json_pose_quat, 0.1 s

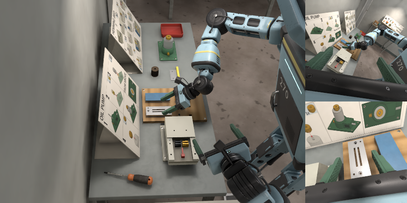R 534 -192 51, 79 1 -62, 1 -100 -1, 75. L 435 236 405, 15 -93 -32, -93 -25 27, 110. Base. Camera 667 791 1193, -5 -66 -75, -100 5 3
{"right": {"position": [0.534, -0.192, 0.051], "rotation": [0.007, -0.899, 0.000, -0.437], "gripper": 0.075}, "left": {"position": [0.435, 0.236, 0.405], "rotation": [0.438, 0.690, -0.429, 0.385], "gripper": 0.110}, "base": [0.000, 0.000, 0.000]}

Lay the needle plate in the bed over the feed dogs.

{"right": {"position": [0.548, -0.192, 0.036]}, "left": {"position": [0.434, 0.236, 0.405]}}
